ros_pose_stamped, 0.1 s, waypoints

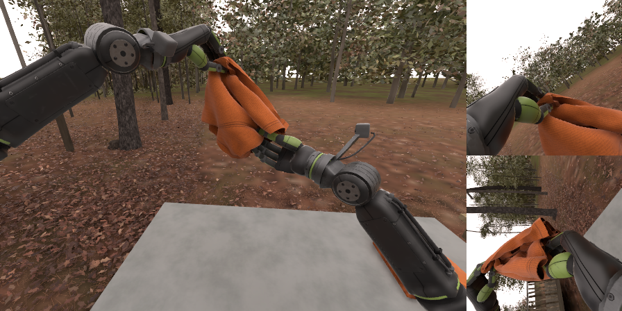R 582 -14 492, 15 88 46, 90 7 -42, 0, tips 17 52 119, 23 60 127, 4 53 124, -13 50 122, -27 51 109. L 620 80 633, 64 -52 -56, -44 35 -83, 0, tips 22 -44 122, 22 -60 128, 1 -50 126, -13 -47 122, -28 -49 109. Base. Head 5 22. Camera 116 8 620, 92 8 -38, 9 -100 0
right_pose: {position: {x: 0.5824, y: -0.0138, z: 0.4923}, orientation: {x: -0.469, y: -0.229, z: -0.496, w: 0.694}}
right_gripper: {position: 0.0000}
right_thumb: {thumb_x: 0.0172, thumb_y: 0.0519, thumb_z: 0.1192}
right_index: {index_x: 0.0230, index_y: 0.0604, index_z: 0.1266}
right_middle: {middle_x: 0.0035, middle_y: 0.0534, middle_z: 0.1243}
right_ring: {ring_x: -0.0125, ring_y: 0.0500, ring_z: 0.1217}
right_little: {little_x: -0.0272, little_y: 0.0515, little_z: 0.1094}
left_pose: {position: {x: 0.6198, y: 0.0799, z: 0.6330}, orientation: {x: -0.383, y: 0.797, z: -0.422, w: 0.201}}
left_gripper: {position: 0.0000}
left_thumb: {thumb_x: 0.0217, thumb_y: -0.0441, thumb_z: 0.1224}
left_index: {index_x: 0.0215, index_y: -0.0604, index_z: 0.1281}
left_middle: {middle_x: 0.0015, middle_y: -0.0499, middle_z: 0.1256}
left_ring: {ring_x: -0.0129, ring_y: -0.0472, ring_z: 0.1218}
left_little: {little_x: -0.0277, little_y: -0.0486, little_z: 0.1094}
base: {forward: 0.0000, left: 0.0000, turn_left: 0.000}
head: {pan: 0.088, tilt: 0.385}

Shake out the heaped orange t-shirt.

right_pose: {position: {x: 0.5840, y: -0.0199, z: 0.4965}, orientation: {x: -0.500, y: -0.292, z: -0.533, w: 0.617}}
right_thumb: {thumb_x: 0.0208, thumb_y: 0.0789, thumb_z: 0.1011}
right_index: {index_x: 0.0189, index_y: 0.0306, index_z: 0.1125}
right_middle: {middle_x: 0.0044, middle_y: 0.0434, middle_z: 0.1186}
right_ring: {ring_x: -0.0125, ring_y: 0.0503, ring_z: 0.1217}
right_little: {little_x: -0.0280, little_y: 0.0524, little_z: 0.1094}
left_pose: {position: {x: 0.6198, y: 0.0963, z: 0.6252}, orientation: {x: -0.399, y: 0.800, z: -0.403, w: 0.198}}
left_thumb: {thumb_x: 0.0220, thumb_y: -0.0812, thumb_z: 0.0986}
left_index: {index_x: 0.0185, index_y: -0.0250, index_z: 0.1120}
left_middle: {middle_x: 0.0054, middle_y: -0.0384, middle_z: 0.1187}
left_ring: {ring_x: -0.0128, ring_y: -0.0474, ring_z: 0.1218}
left_little: {little_x: -0.0275, little_y: -0.0490, little_z: 0.1094}
base: {forward: 0.0005, left: -0.0007, turn_left: 0.001}
head: {pan: 0.087, tilt: 0.388}
